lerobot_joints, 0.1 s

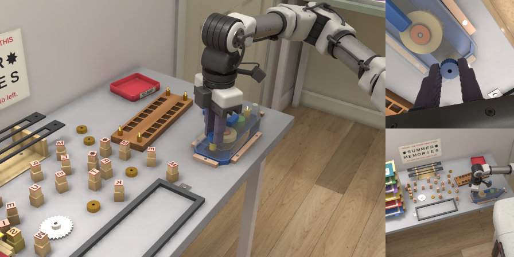R joints 30 97 -75 122 -76 99 -158, 576 210 59, 0 0 -100, -95 31 0, 23. Torso joints 486. Camera 60 888 602, 55 -65 -53, -74 -67 5
{"j1.pos": 29.7, "j2.pos": 96.8, "j3.pos": -75.0, "j4.pos": 121.8, "j5.pos": -76.2, "j6.pos": 98.7, "j7.pos": -157.9, "grip.pos": 21, "t1.pos": 486.3}

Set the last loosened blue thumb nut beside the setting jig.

{"j1.pos": 29.5, "j2.pos": 96.4, "j3.pos": -74.2, "j4.pos": 121.5, "j5.pos": -76.1, "j6.pos": 99.6, "j7.pos": -164.8, "grip.pos": 12, "t1.pos": 486.4}
